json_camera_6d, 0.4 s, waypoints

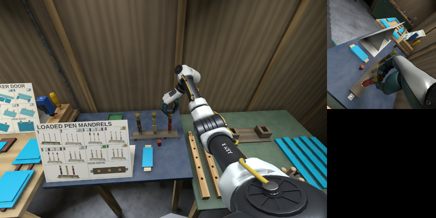R 37 19 807, 0 75 67, -96 18 -21, 17, tips 15 29 124, 24 62 125, 6 61 125, -10 43 56, -22 42 51. Base. Head -33 41. Camera 1557, 0 -75 -67
{"arm": {"position": [0.037, 0.019, 0.807], "rotation": [0.278, 0.640, -0.716, -0.960, 0.184, -0.209], "gripper": 0.017, "thumb": [0.015, 0.029, 0.124], "index": [0.024, 0.062, 0.125], "middle": [0.006, 0.061, 0.125], "ring": [-0.010, 0.043, 0.056], "little": [-0.022, 0.042, 0.051]}, "base": [0.000, 0.000, 0.000], "head": [-0.579, 0.724]}

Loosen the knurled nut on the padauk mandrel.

{"arm": {"position": [0.037, 0.019, 0.807], "rotation": [-0.340, 0.626, -0.702, -0.940, -0.224, 0.256], "gripper": 0.026, "thumb": [0.016, 0.025, 0.124], "index": [0.024, 0.067, 0.125], "middle": [0.006, 0.065, 0.125], "ring": [-0.010, 0.043, 0.055], "little": [-0.022, 0.041, 0.051]}, "base": [0.000, 0.000, 0.000], "head": [-0.577, 0.724]}
